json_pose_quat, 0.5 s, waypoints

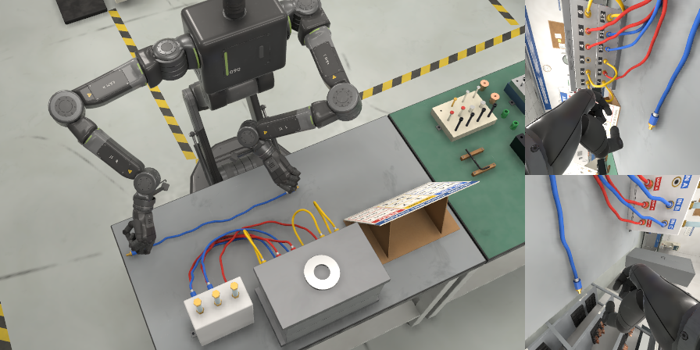R 386 -538 93, 0 -77 -64, 95 21 -24, 12, tips 18 28 107, 17 66 108, 7 43 74, -10 40 66, -21 39 59. L 395 15 98, 18 66 -73, -98 21 -4, 12, tips 18 -28 106, 17 -66 108, 7 -43 74, -10 -40 66, -21 -39 60. Base. Camera 1174 -445 1745, -44 20 -87, 42 91 -1
{"right": {"position": [0.386, -0.538, 0.093], "rotation": [0.247, 0.528, 0.737, -0.343], "gripper": 0.012, "thumb": [0.018, 0.028, 0.107], "index": [0.017, 0.066, 0.108], "middle": [0.007, 0.043, 0.074], "ring": [-0.010, 0.040, 0.066], "little": [-0.021, 0.039, 0.059]}, "left": {"position": [0.395, 0.015, 0.098], "rotation": [0.300, -0.590, 0.719, 0.215], "gripper": 0.012, "thumb": [0.018, -0.028, 0.106], "index": [0.017, -0.066, 0.108], "middle": [0.007, -0.043, 0.074], "ring": [-0.010, -0.040, 0.066], "little": [-0.021, -0.039, 0.060]}, "base": [0.000, 0.000, 0.000]}

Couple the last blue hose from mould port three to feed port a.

{"right": {"position": [0.374, -0.539, 0.041], "rotation": [0.266, 0.661, 0.647, -0.273], "thumb": [0.017, 0.027, 0.106], "index": [0.017, 0.066, 0.107], "middle": [0.007, 0.044, 0.075], "ring": [-0.010, 0.040, 0.065], "little": [-0.021, 0.040, 0.059]}, "left": {"position": [0.383, 0.013, 0.042], "rotation": [0.261, -0.678, 0.627, 0.280], "thumb": [0.017, -0.027, 0.107], "index": [0.017, -0.066, 0.107], "little": [-0.021, -0.039, 0.059]}}
